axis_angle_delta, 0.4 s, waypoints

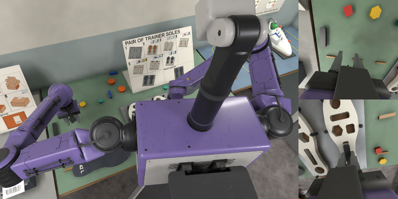R 344 -30 72, 0 0 -100, 29 -96 0, 17. L 339 452 78, 0 -1 -100, 27 -96 1, 36. Base. Camera -231 190 968, 60 -10 -79, -10 -99 5

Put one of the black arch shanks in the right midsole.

right position: 0.0 0.2 -1.1; rotation: 0.32 -0.17 0.93 1.0; gripper: 0.0
left position: -0.2 9.7 -1.8; rotation: 0.92 0.39 -0.04 0.7
base: 0.0 0.0 0.0
